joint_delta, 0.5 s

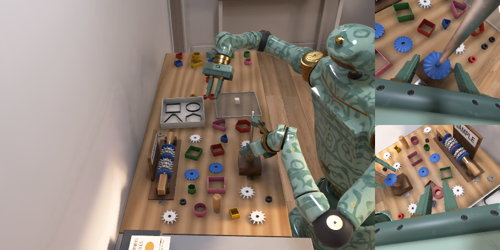R joints 93 78 -58 119 -96 75 -32, 527 -267 212, 44 56 -71, 79 -61 1, 21. L joints 85 29 -74 128 82 -75 -134, 445 -53 102, 22 -67 -71, -95 -32 1, 69. Torso joints 178. Base. Camera 818 816 937, -13 -78 -61, -97 22 -6

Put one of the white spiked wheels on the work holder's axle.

R579370513523503633474479 L500619521585480483592479 B500500500
